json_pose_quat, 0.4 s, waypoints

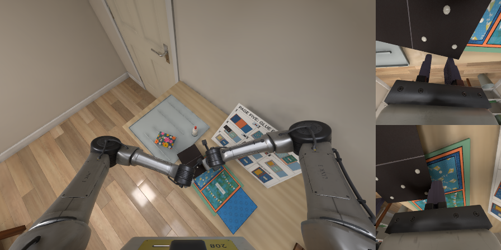R 311 -123 72, -1 -2 -100, 51 -86 2, 0. L 242 16 71, 0 2 -100, -86 -51 -1, 30. Base. Head 0 66. Camera 220 0 802, 41 0 -91, 0 -100 0
{"right": {"position": [0.311, -0.123, 0.072], "rotation": [0.010, 0.964, 0.264, -0.006], "gripper": 0.000}, "left": {"position": [0.242, 0.016, 0.071], "rotation": [0.007, -0.869, 0.494, 0.005], "gripper": 0.030}, "base": [0.000, 0.000, 0.000], "head": [-0.001, 1.149]}

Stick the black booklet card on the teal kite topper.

{"right": {"position": [0.304, -0.174, 0.053], "rotation": [0.010, 0.944, 0.331, -0.004]}, "left": {"position": [0.220, -0.047, 0.053], "rotation": [0.004, -0.901, 0.433, 0.003]}}
